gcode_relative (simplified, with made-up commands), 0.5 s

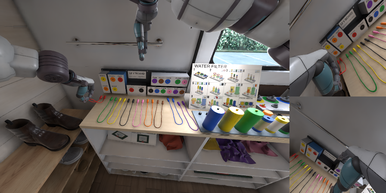R 759 11 356, 0 0 -100, 100 0 0, 119, tips 21 -14 152, 30 130 154, 6 130 155. L 709 323 123, 3 20 -98, -100 9 -1, 0, tips 24 -43 132, 29 -60 134, 9 -55 78. Base. Head 0 35. Camera 263 0 454, 81 0 -58, 0 -100 0

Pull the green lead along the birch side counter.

T2 G91 G1 X58.6 Y-6.5 Z55.3 A-0.1 B-3.8 C0.4 S0.0
